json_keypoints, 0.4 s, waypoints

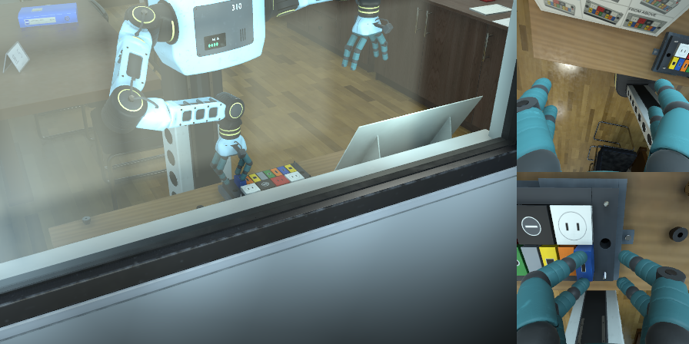R 262 -96 73, -1 0 -100, -17 -99 0, 34, tips 19 -25 130, 19 25 131, -19 25 131, -19 -25 131. L 322 361 338, 0 0 -100, 0 -100 0, 112, tips 19 66 131, 19 -66 131, -19 -66 131, -19 66 131. Base. Camera 1537 -896 966, -71 49 -51, 59 81 -3
{"right": {"points": [263.4, -96.2, 193.0, 267.1, -69.8, 72.9, 257.9, -123.0, 73.1], "thumb": [18.6, -24.9, 130.4], "index": [18.6, 25.2, 131.1], "middle": [-18.6, 25.0, 131.1], "ring": [-18.6, -24.7, 130.7]}, "left": {"points": [321.7, 360.9, 457.5, 321.6, 294.7, 337.7, 321.7, 426.4, 337.4], "thumb": [18.6, 66.1, 131.0], "index": [18.6, -66.1, 131.1], "middle": [-18.6, -66.1, 131.0], "ring": [-18.6, 66.1, 131.0]}, "base": [0.0, 0.0, 0.000]}

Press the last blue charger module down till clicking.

{"right": {"points": [262.4, -96.2, 171.8, 265.6, -77.7, 51.8, 259.1, -115.5, 51.9], "thumb": [18.6, -18.1, 128.9], "index": [18.6, 12.9, 127.9], "middle": [-18.6, 12.8, 128.0], "ring": [-18.6, -13.8, 128.1]}, "left": {"points": [321.8, 361.2, 457.2, 321.8, 295.1, 337.3, 321.9, 426.8, 337.0]}}
